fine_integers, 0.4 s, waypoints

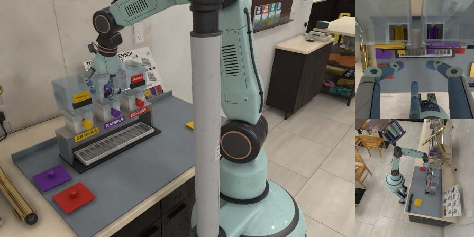R 468 118 306, 30 1 -95, -47 -87 -15, 55, tips 0 -35 147, 31 18 147, -30 17 147. Base. Camera -340 590 698, 61 -63 -49, -71 -70 1
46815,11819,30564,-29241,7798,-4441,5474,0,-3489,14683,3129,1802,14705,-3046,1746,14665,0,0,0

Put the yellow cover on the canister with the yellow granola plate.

45065,1333,26704,-29463,8100,-3573,3142,0,-2245,14433,1711,1021,14357,-1753,974,14319,2,1,0
